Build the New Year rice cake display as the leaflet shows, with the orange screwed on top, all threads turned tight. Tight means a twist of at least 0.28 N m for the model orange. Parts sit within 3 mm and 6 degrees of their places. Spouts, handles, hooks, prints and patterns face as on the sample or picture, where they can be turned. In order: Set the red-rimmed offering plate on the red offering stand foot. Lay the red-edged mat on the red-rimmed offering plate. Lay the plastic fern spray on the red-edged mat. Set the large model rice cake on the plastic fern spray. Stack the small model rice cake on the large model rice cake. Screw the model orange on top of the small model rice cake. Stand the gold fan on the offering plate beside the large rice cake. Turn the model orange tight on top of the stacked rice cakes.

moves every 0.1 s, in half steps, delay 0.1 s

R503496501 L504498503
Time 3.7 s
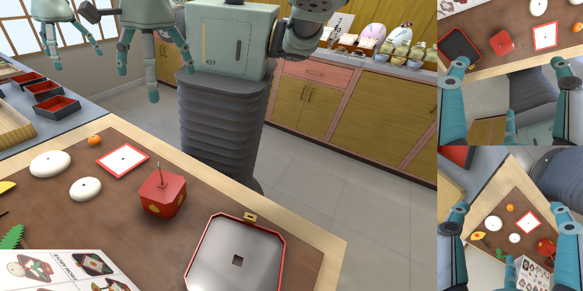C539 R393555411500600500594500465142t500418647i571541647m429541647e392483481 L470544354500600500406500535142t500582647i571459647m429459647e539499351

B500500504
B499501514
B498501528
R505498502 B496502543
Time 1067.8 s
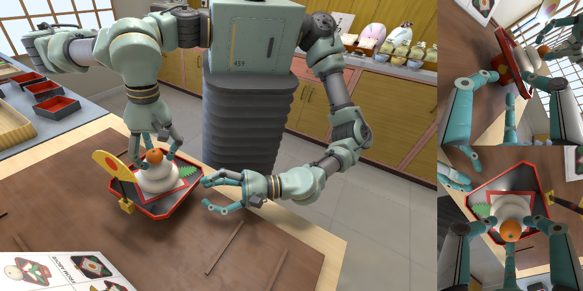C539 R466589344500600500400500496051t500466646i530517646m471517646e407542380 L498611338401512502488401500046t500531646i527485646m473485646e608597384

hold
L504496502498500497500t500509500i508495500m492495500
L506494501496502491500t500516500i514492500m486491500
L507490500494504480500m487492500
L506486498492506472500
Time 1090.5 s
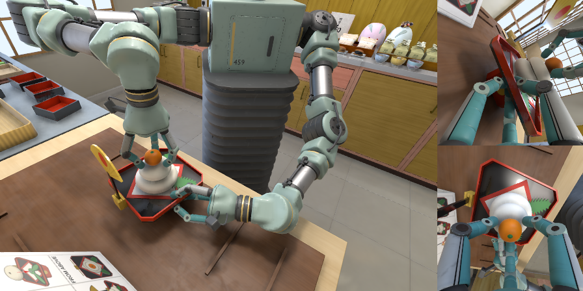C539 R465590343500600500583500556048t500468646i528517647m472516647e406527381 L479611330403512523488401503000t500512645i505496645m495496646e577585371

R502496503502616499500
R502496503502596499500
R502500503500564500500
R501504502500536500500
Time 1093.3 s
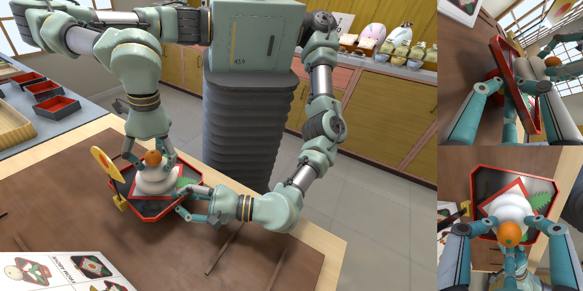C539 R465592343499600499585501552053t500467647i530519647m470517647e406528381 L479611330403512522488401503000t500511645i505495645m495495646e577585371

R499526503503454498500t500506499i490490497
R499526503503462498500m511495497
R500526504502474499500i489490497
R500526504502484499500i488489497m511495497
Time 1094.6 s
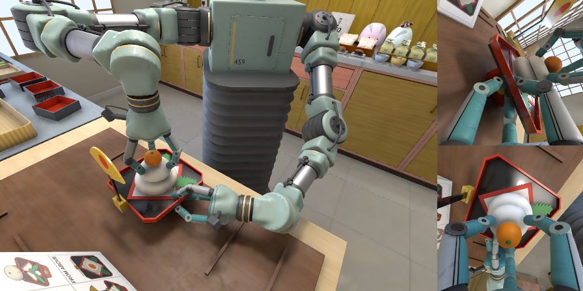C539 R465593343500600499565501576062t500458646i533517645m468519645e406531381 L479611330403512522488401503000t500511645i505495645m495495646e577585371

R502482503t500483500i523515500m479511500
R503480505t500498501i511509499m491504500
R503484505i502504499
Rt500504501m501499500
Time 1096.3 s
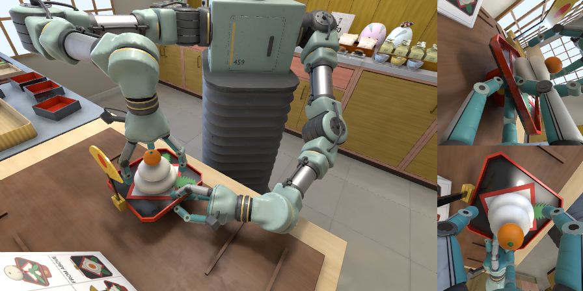C539 R465594343500600500564500576120t500432647i559534646m441534647e406531381 L479611330403512523488401503000t500511645i505495645m495496646e577585371

hold
R501502502
R501508502
R503512501
R503514501
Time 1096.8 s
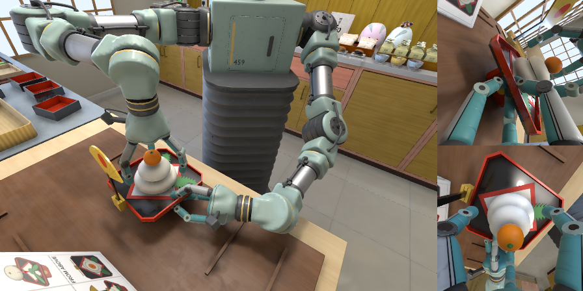C539 R465595343500600500564500576120t500432647i559534646m441534647e406531381 L479611330403512523488401503000t500511645i505495645m495496646e577585371

R504516502
R502516503
R502518503
R502518503e506508494
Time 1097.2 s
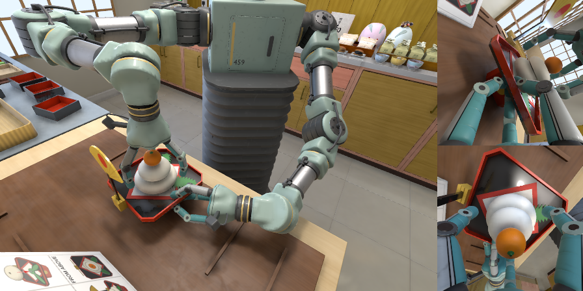C539 R465598343500600500565500576120t500432647i559534646m441534647e406533381 L479611330403512523488401503000t500511645i505495645m495496646e577585371

R501518502e506508494
R501516502e506508494
R501514502e504508495
R502512503500500500500 Le494502499
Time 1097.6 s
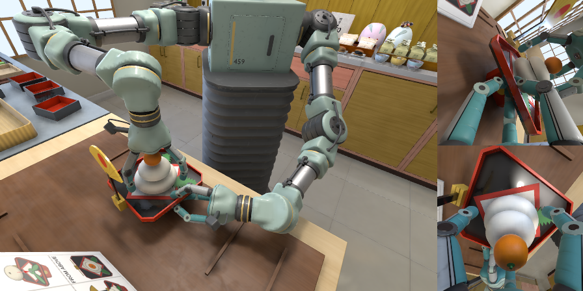C539 R465601343500600500564500576120t500432647i559534646m441534647e406534380 L479611330403512523488401503000t500511645i505495645m495496646e577584372

R502508503
R502506503
hold
hold
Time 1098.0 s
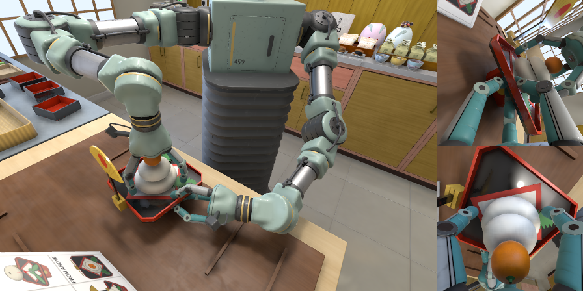C539 R465604343500600500564500576120t500432647i559534646m441534647e406536380 L479611330403512523488401503000t500511645i505495645m495496646e577585372

Rt500503500i495498500m503498500
Ri495497500m504497500
Rt500503500i495497500m504497500
Rt500503500i495497500m504497500
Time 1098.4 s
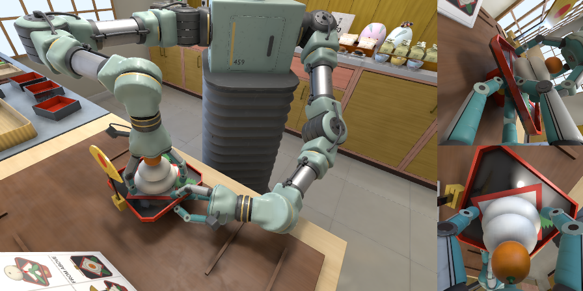C539 R465604343500600500564500576114t500434647i556532646m444533647e406536380 L479611330403512523488401503000t500511645i505495645m495496646e577585371

Rt500503500i495497500m505497500
Rt500503500i499499500
Rt500503500m505497500
Rt500504500m505497500
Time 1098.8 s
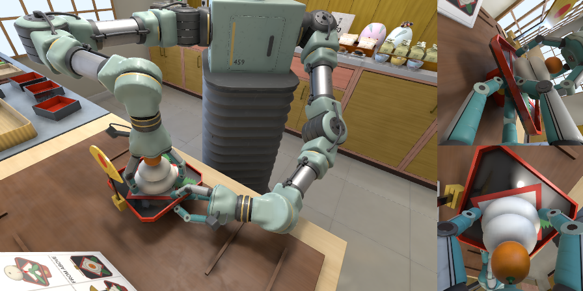C539 R465604343500600500564500576105t500438647i552530646m449529646e406536380 L479611330403512523488401503000t500511645i505495645m495496646e577585372

Rt500504500m505497500
Rt500504500m505498500
Rt500501500m505497500
Rt500504500i491495501m507496500
Rt500511500i482490500m515491499
Rt500517499i476486498m521488496
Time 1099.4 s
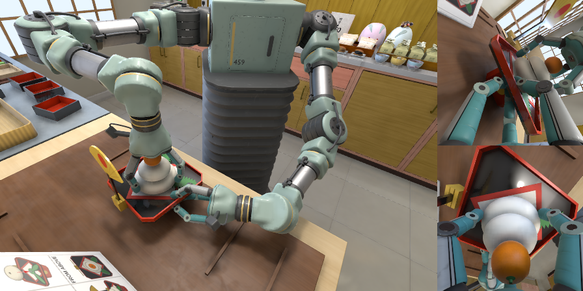C539 R465604343500600500564500576097t500442647i551529647m454526647e406536380 L479611330403512523488401503000t500511645i505495645m495496646e577585372

Ri477487498
Rm521488497
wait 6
R501500502500494500500
R501500502500488500500
R501500502500480500500
R502500503500476500500
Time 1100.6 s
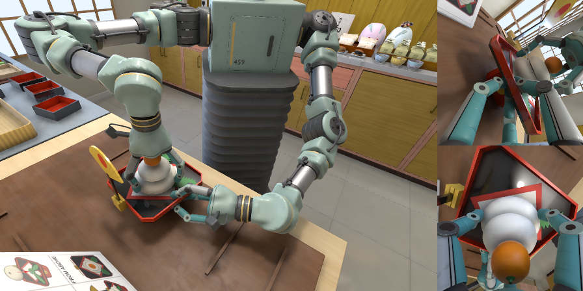C539 R465604343500600500563500578096t500443646i551529646m455526647e406536380 L479611330403512523488401503000t500511645i505495645m495496646e577585372

R502500503500476500500
R502500503500480500500
R502500503500486500500
hold
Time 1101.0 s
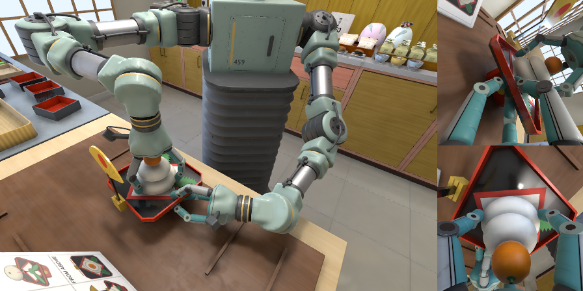C539 R465604343500600500553500585096t500443646i551529646m455525647e406537380 L479611330403512523488401503000t500511645i505495645m495496646e577585372

hold
Ri479486498m521489497
hold
hold
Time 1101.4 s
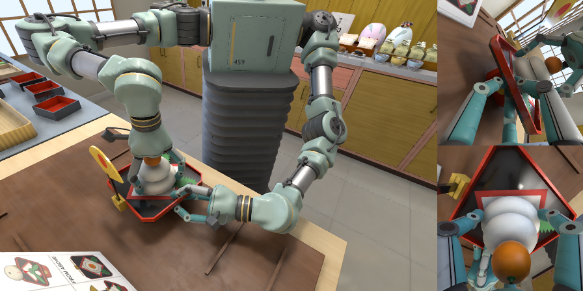C539 R465604343500600500550500587096t500443646i551529646m455525647e406537380 L479611330403512523488401503000t500511645i505495645m495496646e577585372

R502500503500494500500
R501500502500488500500
R501500502500480500500
R501500502500476500500
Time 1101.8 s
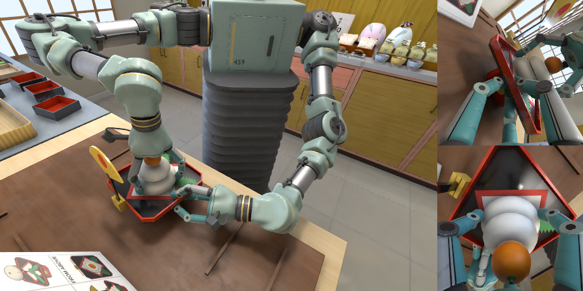C539 R465604343500600500548500588096t500442646i551529646m455526647e406537380 L479611330403512523488401503000t500511645i505495645m495496646e577585372

R502500503498476501500
R502500503498480501500
R501500502500486500500
hold
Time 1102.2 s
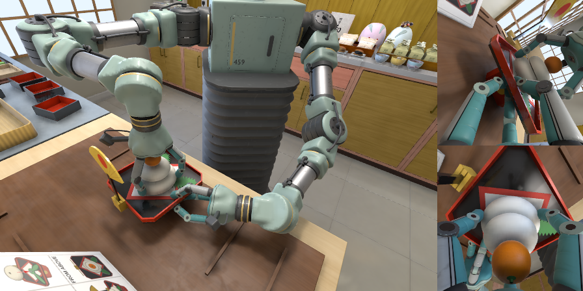C539 R465604343500600500536500593096t500442647i551529646m455526647e406537380 L479611330403512523488401503000t500511645i505495645m495496646e577585371

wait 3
Rt500508500i489493500m510494499
R500498504t500501500i500500501m500500501
Rt500498500i501501500m499501500
Rt500497500i502501500m498501500
R502498503t500496500i503501500m497502500
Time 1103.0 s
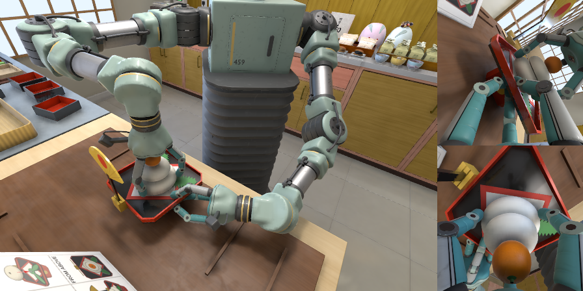C539 R465603343500600500533500594099t500441646i553530647m454527647e406538381 L479611330403512523488401503000t500511645i505495645m495496646e577585372

R502498503498502501500t500493500i506504500m490506500
R501496502498514501500t500491500i508505500m487507500
R501496502500528500500t500494500i504503500
R501496502500540500500
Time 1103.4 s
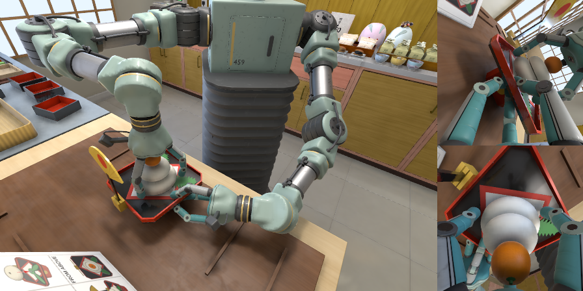C539 R465604343500600500535500594115t500434647i558533647m445532647e406538381 L479611330403512523488401503000t500511645i505495645m495496646e577585372

R502496503500544500500m499501500
R504496502500544500500
R504496502500544500500
R504498502500546500500
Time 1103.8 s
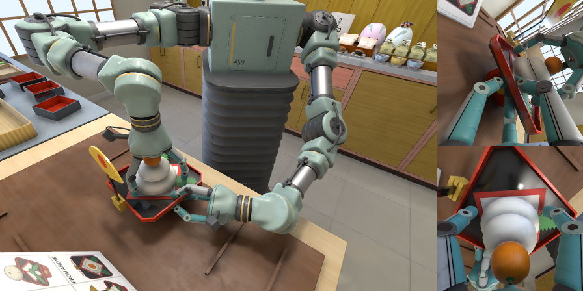C539 R465604343500600500555500583122t500431647i560534647m440534647e406537381 L479611330403512523488401503000t500511645i505495645m495496646e577585372

R501498502500544500500
R501496502500532500500
R501496502
hold
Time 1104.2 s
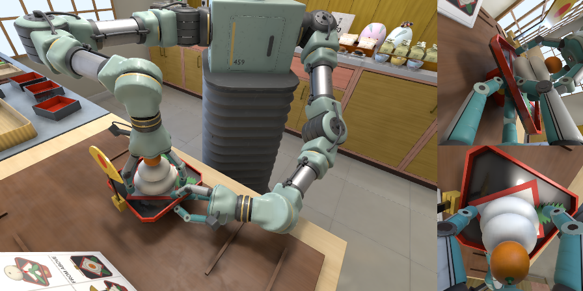C539 R465604343500600500574500568122t500431647i560534647m440534647e406536380 L479611330403512523488401503000t500511645i505495645m495496646e577585372

hold
hold
Rt500506500i496498500m503498500
hold
Ri496498500m503498500
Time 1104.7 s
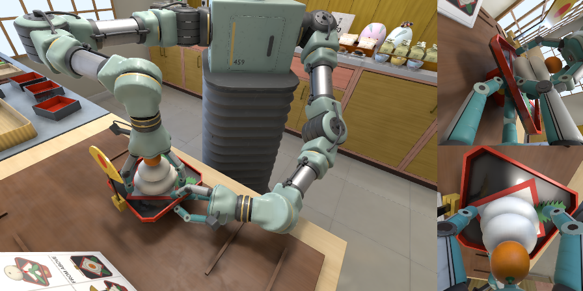C539 R465604343500600500575500566120t500432647i559534647m441534647e406535380 L479611330403512523488401503000t500511645i505495645m495496646e577585372

Ri496498500m504498500
Rt500501500i496498500
Rt500501500i496498500m504498500
Rt500503500i496498500m504498500
Rt500503500i496498500m504498500
Rt500503500i496497500m504498500
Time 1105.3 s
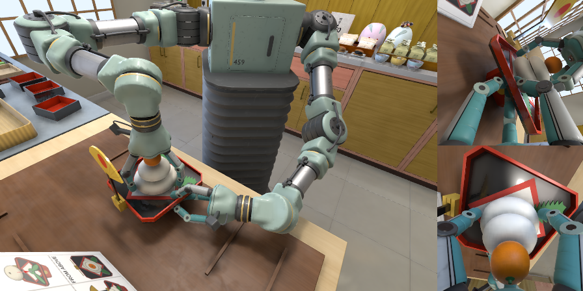C539 R465604343500600500575500566106t500438647i552530647m447531647e406535380 L479611330403512523488401503000t500511645i505495645m495496646e577585372

Rt500499500i500499500m504498500
Rm504498500
Rm504498500
Rt500499500m504497500
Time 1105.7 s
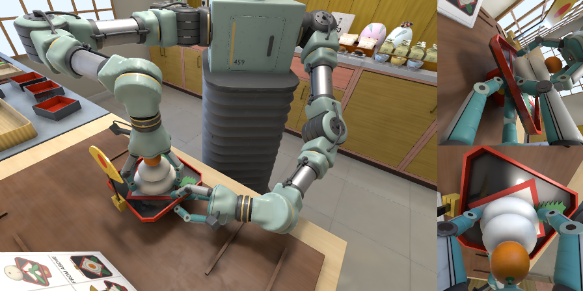C539 R465604343500600500575500566101t500438647i552529647m453528647e406535380 L479611330403512523488401503000t500511645i505495645m495496646e577585371

Rt500503500i499500500m500499500
Rt500509500i491495500m508495499
Rt500516500i482490499m516491498
Rt500519499i477487498m522487497
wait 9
R502500503
R502504503
R502504503500494500500
R502504503500488500500
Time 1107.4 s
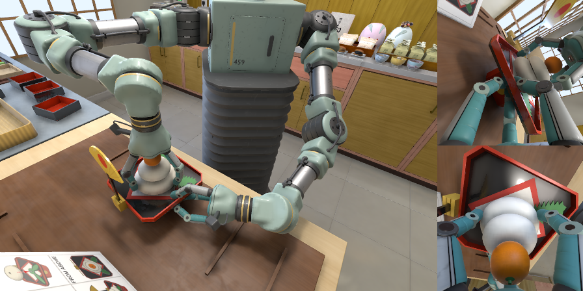C539 R465604343500600500575500566097t500441646i549529646m454527646e406535380 L479611330403512523488401503000t500511645i505495645m495496646e577585372

R501504502500478500500
R501504502500472500500
R501504502500466500500
R501504502500464500500
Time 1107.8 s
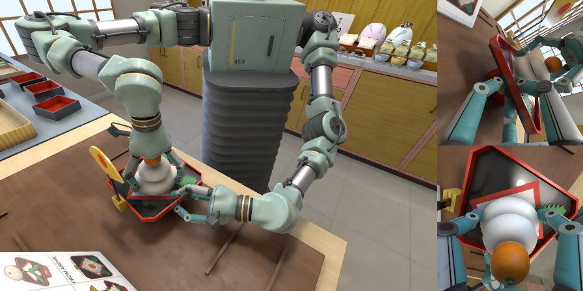C539 R465604343500600500567500574097t500441646i549529646m454527646e406536380 L479611330403512523488401503000t500511645i505495645m495496646e577585372

R501504502500462500500
R501504502500462500500
R501504502500462500500
R501504502500464500500
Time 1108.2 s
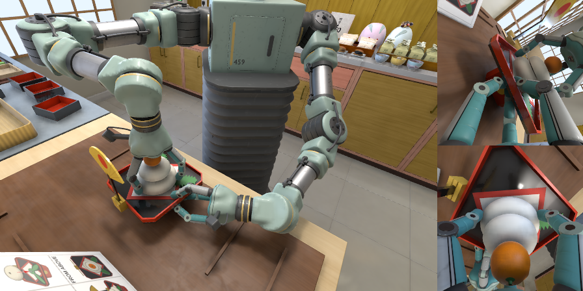C539 R465604343500600500551500586097t500441646i549529646m454527646e406537380 L479611330403512522488401503000t500511645i505495645m495496646e577585372

R501504502500468500500
R501504502500476500500
R501504502500484500500
hold
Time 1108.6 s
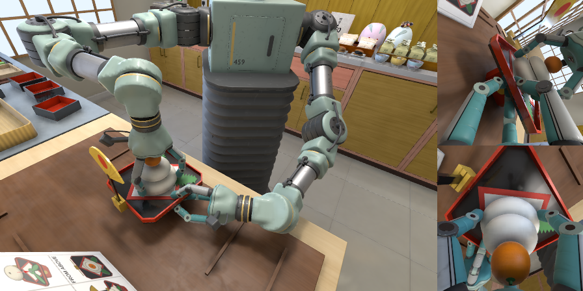C539 R465604343500600500536500593097t500442646i549529646m454527646e406538380 L479611330403512522488401503000t500511645i505495645m495495646e577585371

hold
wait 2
R499500503t500513500i484490499m516490498
R498498501t500504500i494497500m505497500
R498496501t500499500i501500500m499500500
